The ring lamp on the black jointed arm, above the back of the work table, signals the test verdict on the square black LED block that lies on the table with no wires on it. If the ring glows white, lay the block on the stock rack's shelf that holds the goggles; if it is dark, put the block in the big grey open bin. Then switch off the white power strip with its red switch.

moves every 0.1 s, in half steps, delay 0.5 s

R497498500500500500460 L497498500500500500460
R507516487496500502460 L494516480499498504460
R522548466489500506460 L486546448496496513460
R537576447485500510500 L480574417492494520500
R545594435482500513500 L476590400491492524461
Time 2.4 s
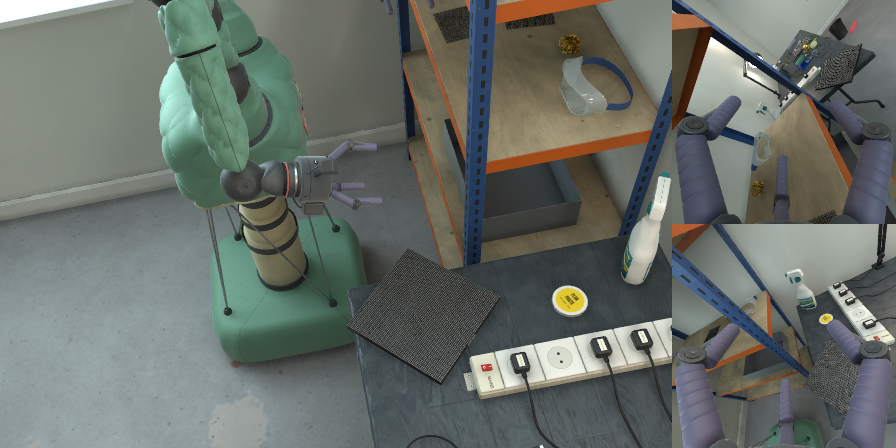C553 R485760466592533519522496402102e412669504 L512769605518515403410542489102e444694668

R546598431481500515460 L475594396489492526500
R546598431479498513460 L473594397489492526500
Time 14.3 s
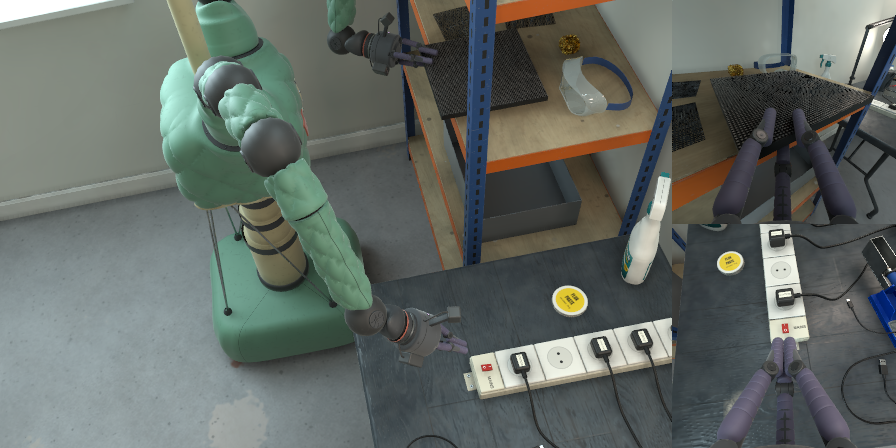C553 R520834415571571504540465415002e444723458 L520809598590500457463450422024e465727656

L497506503
L497518503
L497526503
L499524501501500499522
L497514500
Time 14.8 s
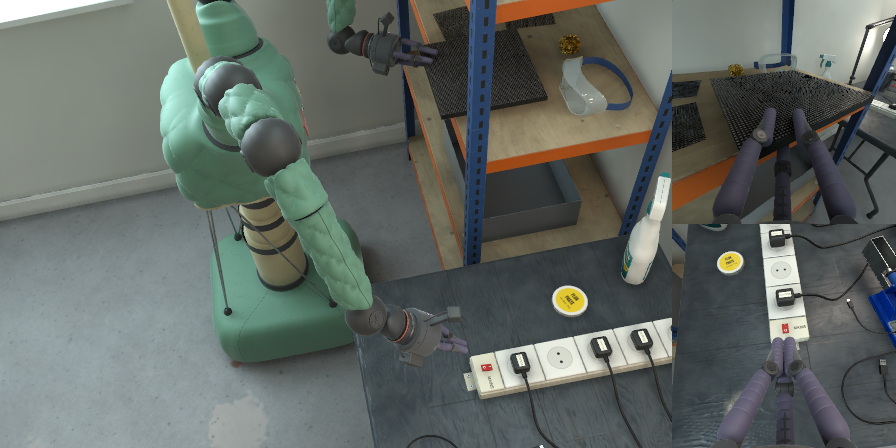C553 R520834415571571504540465415002e444723458 L520809599590500457463450422024e465727656

hold
hold
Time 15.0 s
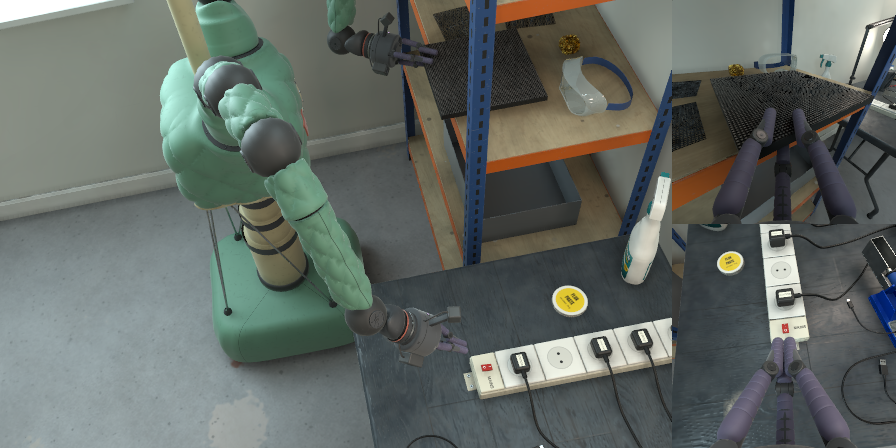C553 R520834415571571504540465415002e444723458 L520810599590500456463450422024e465727656

hold
hold
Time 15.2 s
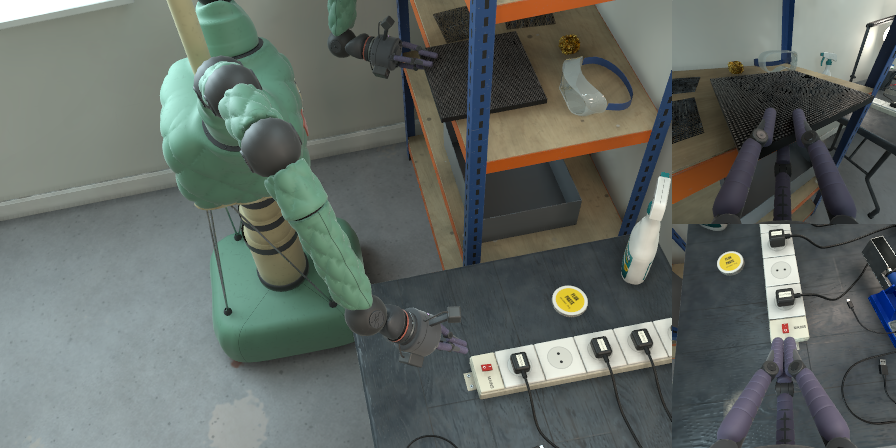C553 R520834415571571504540465415002e444723458 L520812599590500456462450422024e465730656

hold
hold
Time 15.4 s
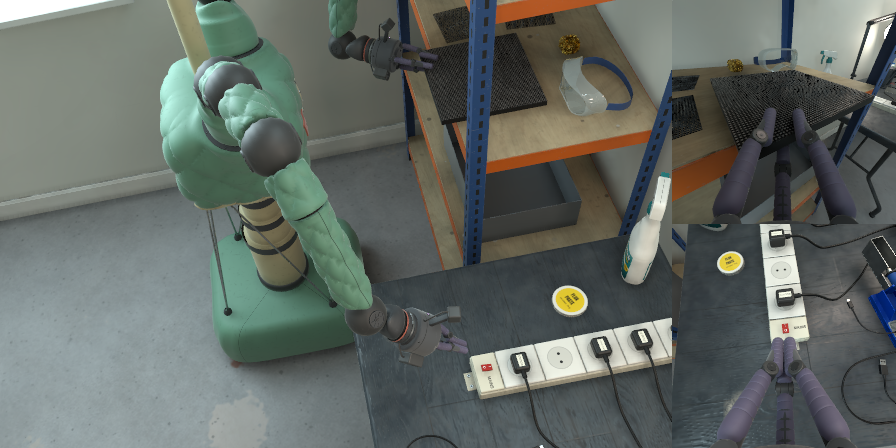C553 R520834415571571504540465415002e444723458 L520813599590500456462450422024e466731657

hold
hold
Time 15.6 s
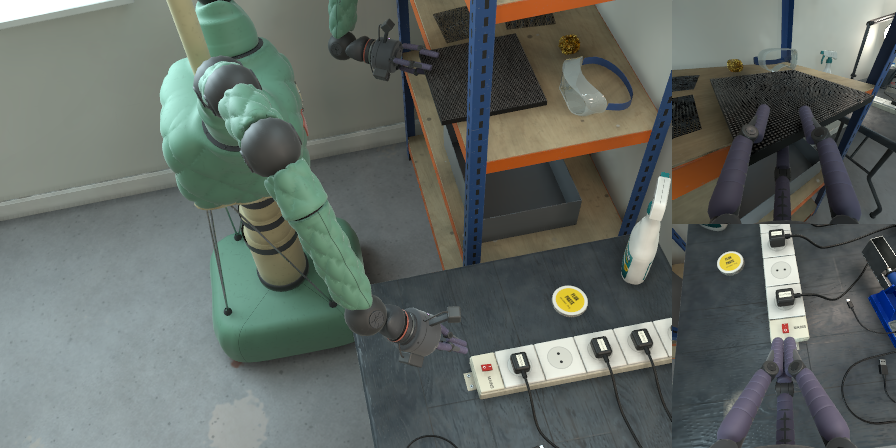C553 R520834415571571504540465415002e444723458 L520814599590500456462450422046e466732657

L497498500
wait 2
L475498512
L452498521
L433498530e483512547
L431494526e483512544
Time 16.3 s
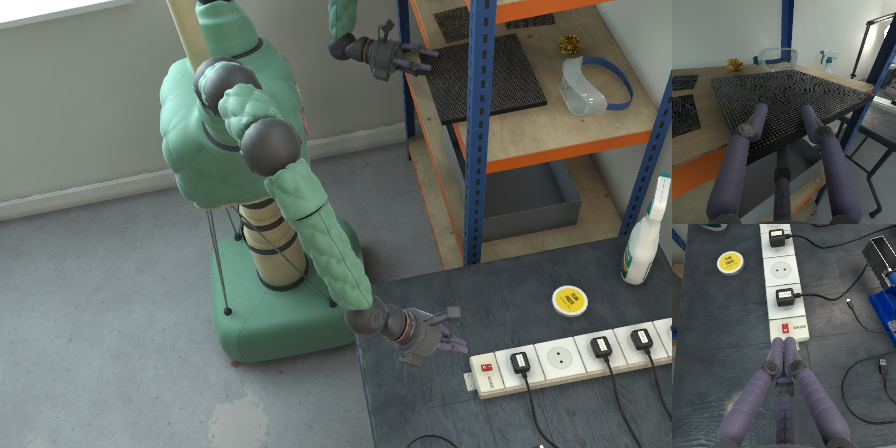C553 R520834415571571504540465415002e444723458 L520814598590500456462450422046e466732656

L453486500e493498510
L478478468e509486467
L500472439
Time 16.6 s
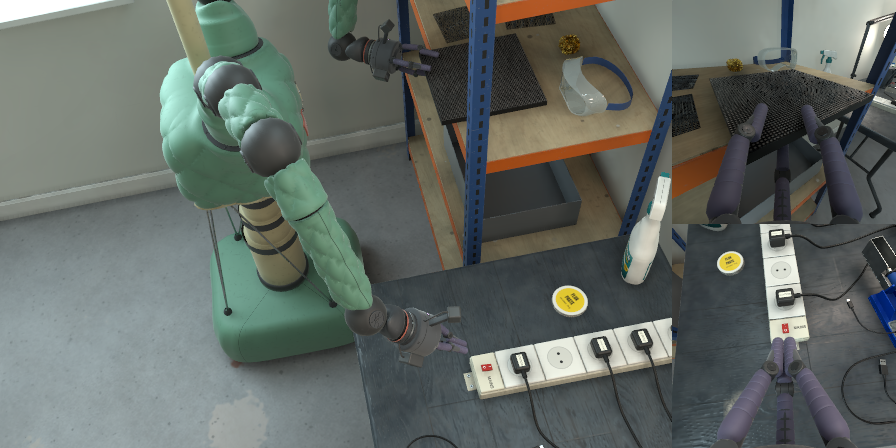C553 R520834415571571504540465415002e444723458 L520814599590500456462450422046e466732657

L508470422
L513470416
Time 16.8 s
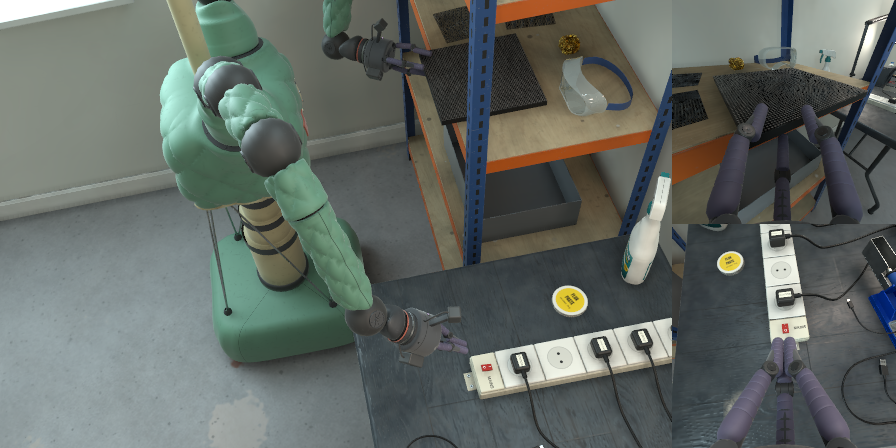C553 R520834415571571504540465415002e444723458 L514814601590500456462450422046e464733660

L512472418
L514478430
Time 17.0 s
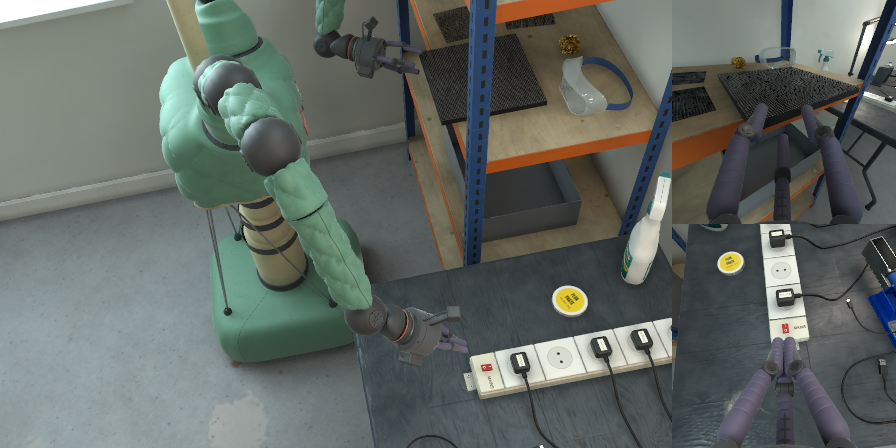C553 R520834415571570504540464415002e444723457 L510814602590500457462450422046e463734663

L516484446
L526492470
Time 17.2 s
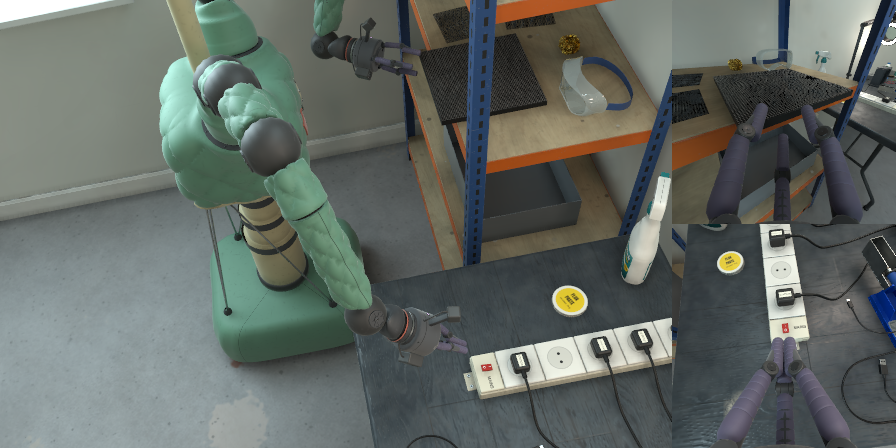C553 R520834415571571504540465415002e444723457 L509812598590500456462450422046e464732659

L535496489
L543496505
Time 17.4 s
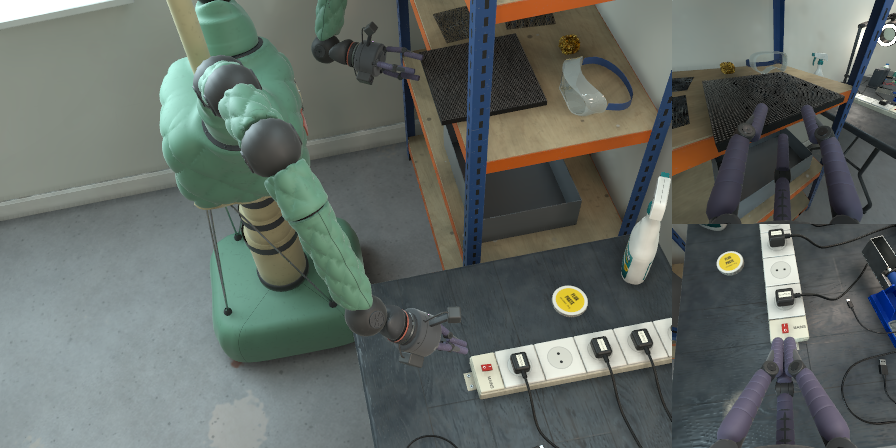C553 R520834415571571504540465415002e444723457 L511809589590500456462450422046e468728646

L544496509
L546496510
